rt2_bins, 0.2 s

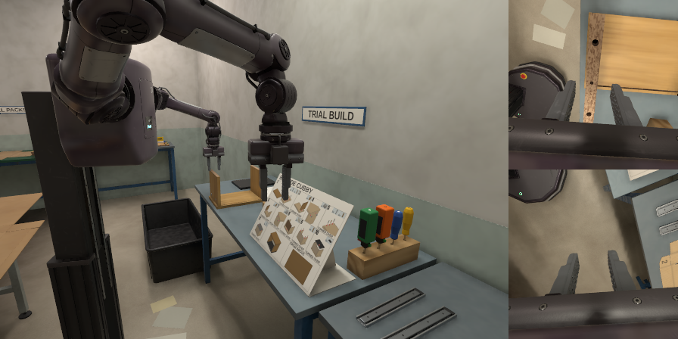R 444 -292 365, 0 0 -100, 100 -1 0, 36. L 317 618 208, 0 0 -100, 97 24 0, 44. Base. Camera 314 -816 556, 15 96 -24, 99 -16 0

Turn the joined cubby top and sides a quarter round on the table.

0 128 128 128 128 128 128 172 127 128 113 128 128 128 154 128 128 128
